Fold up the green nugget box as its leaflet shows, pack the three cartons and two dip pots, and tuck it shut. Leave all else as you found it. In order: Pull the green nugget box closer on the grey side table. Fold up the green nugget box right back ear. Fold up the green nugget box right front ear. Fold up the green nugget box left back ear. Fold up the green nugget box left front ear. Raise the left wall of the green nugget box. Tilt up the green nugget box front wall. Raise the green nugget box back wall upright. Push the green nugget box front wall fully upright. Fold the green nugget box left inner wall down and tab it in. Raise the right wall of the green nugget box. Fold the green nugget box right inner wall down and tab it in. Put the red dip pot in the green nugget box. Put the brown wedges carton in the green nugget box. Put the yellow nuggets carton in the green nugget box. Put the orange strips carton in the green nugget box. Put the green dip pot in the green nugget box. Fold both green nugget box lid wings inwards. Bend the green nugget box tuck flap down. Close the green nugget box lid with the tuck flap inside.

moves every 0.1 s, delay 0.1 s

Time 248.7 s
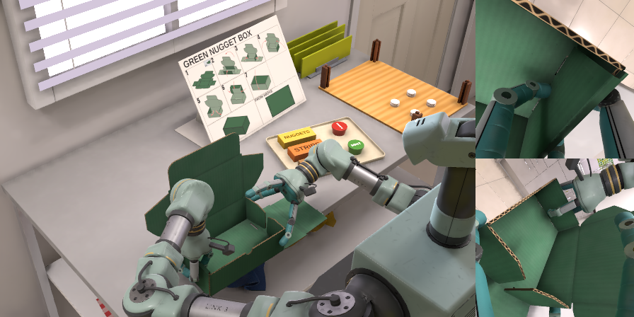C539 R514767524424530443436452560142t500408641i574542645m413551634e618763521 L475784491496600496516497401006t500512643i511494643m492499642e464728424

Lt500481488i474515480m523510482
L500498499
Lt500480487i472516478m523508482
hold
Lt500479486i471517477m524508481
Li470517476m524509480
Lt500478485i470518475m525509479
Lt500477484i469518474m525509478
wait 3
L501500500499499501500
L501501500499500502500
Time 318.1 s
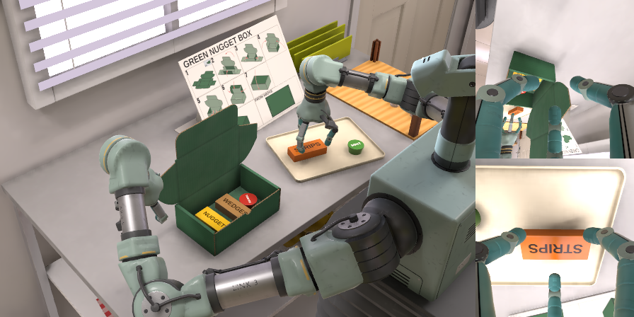C539 R556777609500600500401500512080t500452646i541524647m459524646e624727591 L453735498507591541403516483045t500530646i527485647m474485647e470722419

R501519499t500512500m510494500
R501510500t500512500i489494500m510494500
Rt500501500i498499500m502499500
Rt500503499i494498498m508496498
R501501501t500508497i489496496m514492496
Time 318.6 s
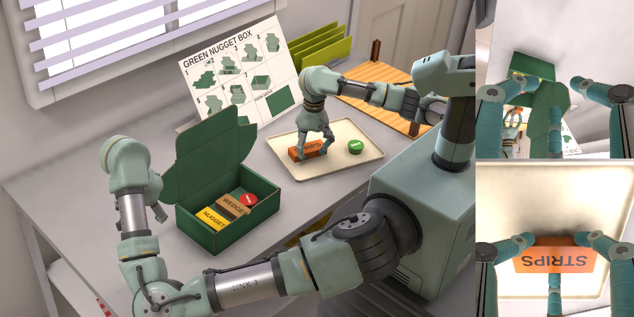C539 R555782609500600500401500512060t500463647i532518647m465520647e623730590 L453735497507591541403516483045t500530646i527485647m474485647e470722419

Rt500510497i487495496m515491495
Rt500511497i486495496m517490495
R501499501
R501496500i487497497m515491496
R501486500m515490496
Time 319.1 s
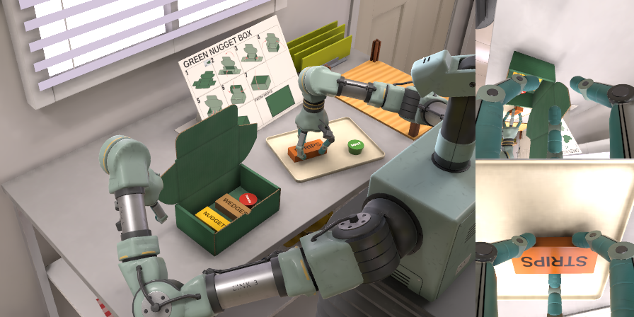C539 R555783609500600500401500512056t500465646i530515646m466520646e623730590 L453735498507591541403516483045t500530646i527485647m474485647e470722419

R500473498500501500500
R499460489500504500500
R497455476500509500500t500508498i488499497
R493457458500516500500
R487464442500523500500i488500497
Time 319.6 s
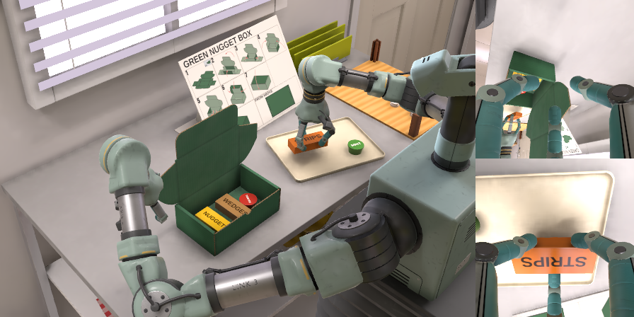C539 R554770604500600500402500520055t500466646i529515646m465519647e623722593 L453735498507591541403516483045t500530646i527485647m474485647e470722419

R479471433500527500500e476476502
R471476430499530500500e463478498
R461481431499531500500t500508498i489494496m517491495
R453486433499532500500
R447491434500532500500
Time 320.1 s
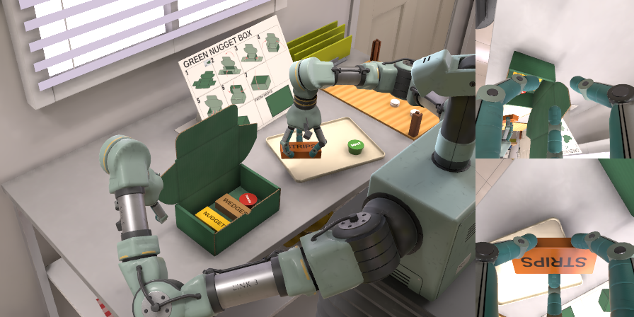C539 R540761575500600500419500559053t500467646i527512645m466520647e610712593 L453735498507591541403516483045t500530646i527485647m474485647e470722419

R443494436500533500500i490499497m516489495e428483474
R441496437500533500500e429488468
R440497437500533500500e430489462
R440497437500532501500e431490456
R440497438500530501500i490501498m516488495e433491450
